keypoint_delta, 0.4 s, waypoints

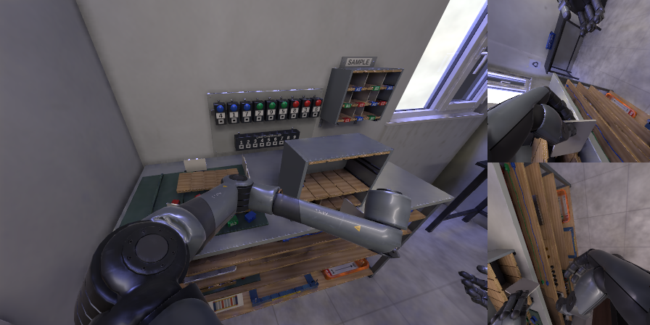R 551 432 175, -81 7 58, 15 99 8, 40, tips 17 19 124, 26 75 125, 6 75 125, -15 75 121. L 403 451 341, -7 86 50, -99 0 -14, 0, tips 16 -39 123, 24 -54 125, 6 -54 125, -14 -43 56. Base. Head 45 33. Camera 549, 0 54 84, 100 0 0

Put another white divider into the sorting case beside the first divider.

R500500500499495500500504500t500500500i500500500m500500500r500500500 L502500508495500497503500500t503481493i499511496m500508496r500500500 B500500500 E499500
